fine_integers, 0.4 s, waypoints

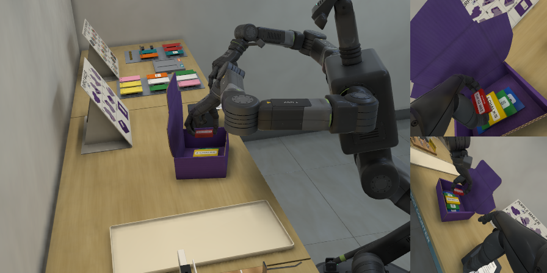R 482 -292 983, 12 13 -98, 66 73 18, 96, tips 15 -12 123, 23 104 125, 6 106 125, -10 40 66, -22 39 60. L 534 -22 914, 0 0 -100, -100 -5 0, 55, tips 15 -13 124, 24 -82 125, 7 -83 125, -10 -43 56, -22 -42 51. Base. Camera 258 1755 1643, 14 -91 -38, -99 -12 -8
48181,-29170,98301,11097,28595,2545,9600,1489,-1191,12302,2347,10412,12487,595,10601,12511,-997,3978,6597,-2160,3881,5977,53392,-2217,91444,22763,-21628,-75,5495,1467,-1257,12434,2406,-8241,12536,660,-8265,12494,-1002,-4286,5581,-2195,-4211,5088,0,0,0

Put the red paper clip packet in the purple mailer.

48181,-29166,98298,11095,28592,2523,9600,1497,-1140,12329,2365,10584,12460,601,10621,12509,-1016,3972,6661,-2106,3892,6015,53481,-2270,87372,22763,-21629,-75,3996,1612,-3067,12225,2308,-7376,12457,599,-7484,12377,-1012,-4311,5559,-2160,-4215,5100,3,-7,-1
